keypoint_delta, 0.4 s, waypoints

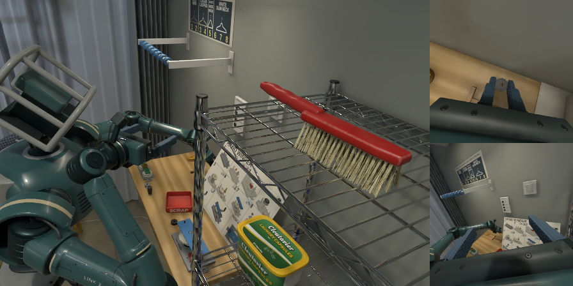R -141 350 689, 47 7 88, 88 0 -47, 110. L 31 789 1247, 44 85 29, 56 0 -83, 24. Base. Camera 850, 2 47 88, 100 -5 0

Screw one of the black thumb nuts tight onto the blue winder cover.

R500500500 L421468362486500521513500481 B500500500
